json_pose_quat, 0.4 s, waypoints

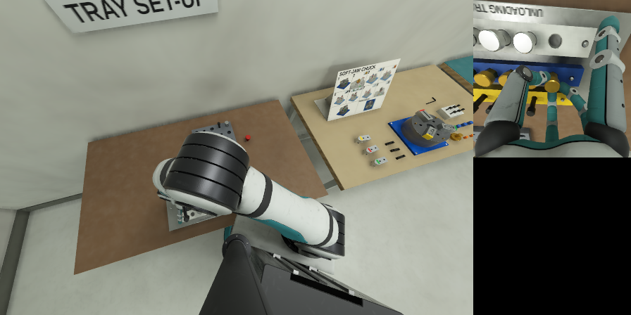R 47 475 57, 0 0 -100, 28 96 0, 21, tips 0 -18 145, 100 -32 140, 11 15 146, -11 15 145, -94 -30 144. Base. Head 18 66. Camera -4 209 875, 39 12 -91, 30 -95 0
{"arm": {"position": [0.047, 0.475, 0.057], "rotation": [0.001, -0.143, -0.990, 0.001], "gripper": 0.021, "thumb": [0.000, -0.018, 0.145], "index": [0.100, -0.032, 0.140], "middle": [0.011, 0.015, 0.146], "ring": [-0.011, 0.015, 0.145], "little": [-0.094, -0.030, 0.144]}, "base": [0.000, 0.000, 0.000], "head": [0.307, 1.147]}

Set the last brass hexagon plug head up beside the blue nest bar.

{"arm": {"position": [0.047, 0.475, 0.051], "gripper": 0.007, "thumb": [0.000, -0.017, 0.145], "middle": [0.011, 0.014, 0.146], "ring": [-0.011, 0.014, 0.145]}}
